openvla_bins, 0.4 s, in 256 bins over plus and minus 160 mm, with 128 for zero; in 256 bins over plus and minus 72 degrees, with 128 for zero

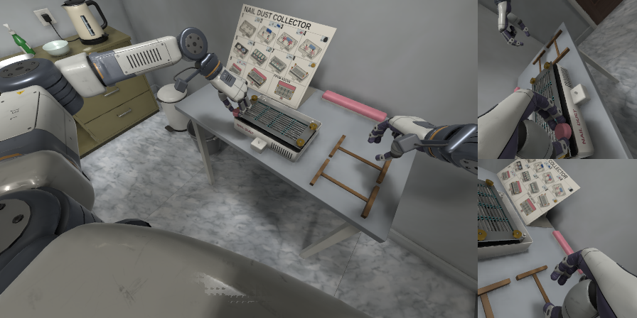R 359 -29 475, 2 41 91, 7 -91 41, 34, tips 15 22 124, 23 71 125, 6 72 125, -10 40 66, -22 39 59. L -10 -162 609, 12 36 93, -89 -37 25, 18, tips 15 -31 123, 24 -65 125, 6 -64 124, -10 -42 56, -22 -42 51. Base. Head 23 54. Camera 521, 0 -58 -81

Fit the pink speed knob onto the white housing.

128 128 128 128 128 128 92 128 128 128 128 128 128 128 128 128 128 128 128 128 128 128 174 166 117 129 150 157 9 128 128 128 128 128 128 128 128 128 128 128 128 128 128 128 128 128 128 128 128
